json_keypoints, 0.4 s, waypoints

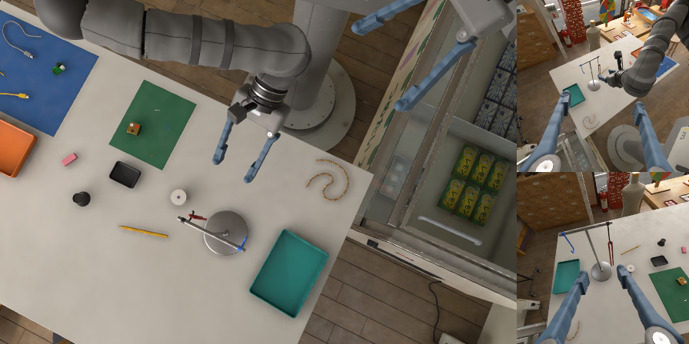R 506 -90 300, 72 -20 -66, -27 -96 -1, 57. L 337 107 533, 52 -53 -67, -79 -60 -13, 124. Camera 614 0 1108, -13 -5 -99, -26 97 -2
{"right": {"points": [418.8, -66.3, 379.4, 516.0, -52.9, 300.4, 495.3, -126.9, 299.7]}, "left": {"points": [274.8, 171.5, 613.1, 279.7, 64.4, 523.1, 393.6, 150.5, 542.2]}}

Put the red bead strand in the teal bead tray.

{"right": {"points": [503.2, -81.8, 309.7, 597.1, -96.7, 228.2, 559.9, -158.3, 228.3]}, "left": {"points": [274.9, 171.6, 613.0, 279.7, 64.5, 523.1, 393.6, 150.5, 542.1]}}
